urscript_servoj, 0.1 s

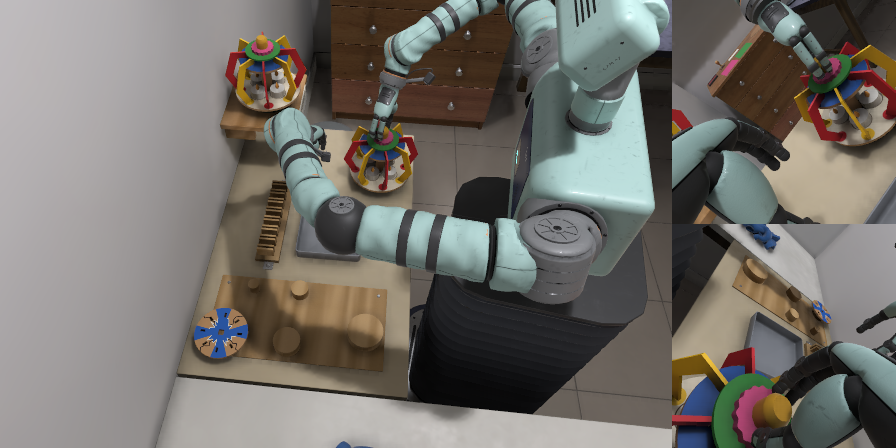R joints 41 86 -57 119 117 -48 -30, 369 -264 174, 0 -1 -100, 30 96 -1, 31, tips 12 17 105, 18 61 106, 3 61 106. L joints 86 20 -81 63 132 -58 -30, 499 -103 211, -2 -3 -100, 5 100 -3, 61, tips 13 -3 105, 18 -76 105, 3 -76 105. Torso joints 315. Base. Camera 243 674 1082, 15 -56 -81, -97 -25 0
servoj([0.7205, 1.5038, -0.9958, 2.0771, 2.0498, -0.8386, -0.5318]) # right
rq_move(156) # right
set_thumb([0.012, 0.017, 0.105]) # right
set_index([0.018, 0.061, 0.106]) # right
set_middle([0.003, 0.061, 0.106]) # right
servoj([1.5074, 0.3529, -1.4100, 1.0928, 2.3098, -1.0162, -0.5271]) # left
rq_move(63) # left
set_thumb([0.013, -0.003, 0.105]) # left
set_index([0.018, -0.076, 0.105]) # left
set_middle([0.003, -0.076, 0.105]) # left
set_torso([0.315])
set_base([0.000, 0.000, 0.0000])

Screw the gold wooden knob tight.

servoj([0.7825, 1.3844, -0.9765, 1.9157, 2.3689, -1.2288, -0.9210]) # right
servoj([1.5069, 0.3535, -1.4095, 1.0926, 2.3105, -1.0169, -0.5280]) # left
rq_move(62) # left
set_thumb([0.013, -0.002, 0.105]) # left
set_base([0.000, 0.000, 0.0003])
